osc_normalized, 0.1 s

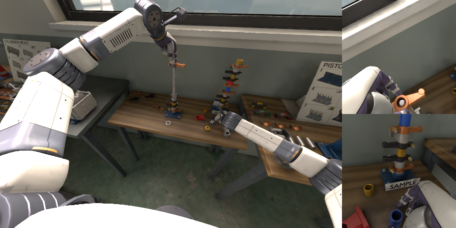R 656 -151 34, 30 40 -87, 81 -59 0, 22, tips 16 22 125, 15 72 126, 7 44 74, -10 40 66, -21 39 60. L 686 120 358, -1 -26 -97, -100 4 0, 13, tips 15 -27 124, 15 -65 125, 7 -45 62, -11 -43 56, -22 -42 51. Base. Head 12 46. Camera 129 17 583, 68 15 -72, 21 -98 0

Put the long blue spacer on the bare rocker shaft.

[0.000, 0.003, -0.005, 0.000, 0.000, 0.000, 0.75, 0.000, 0.000, 0.000, 0.000, 0.000, 0.000, 0.000, 0.000, 0.000, 0.000, 0.000, 0.000, 0.000, 0.000, 0.000, 0.001, -0.001, -0.041, -0.028, 0.001, 0.000, 1.00, 0.000, 0.000, 0.000, 0.000, 0.000, 0.000, 0.000, 0.000, 0.000, 0.000, 0.000, 0.000, 0.000, 0.000, 0.000, 0.000, 0.000, 0.000, 0.000, 0.000]
